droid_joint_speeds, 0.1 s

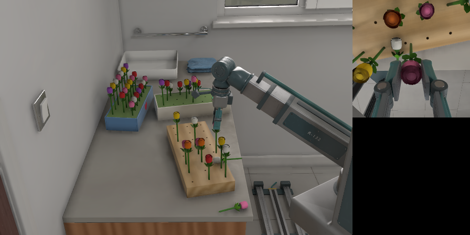R joints -31 115 53 53 3 -110 152, 501 283 210, 5 8 -100, 87 -50 0, 25. Torso joints 687. Base. Camera -567 1048 983, 76 -42 -49, -50 -87 -3

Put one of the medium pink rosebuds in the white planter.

[0.27, -0.08, 0.080, 0.080, 0.02, 0.07, -0.26, 0.77, 0.000, 0.000, 0.000, 0.00]
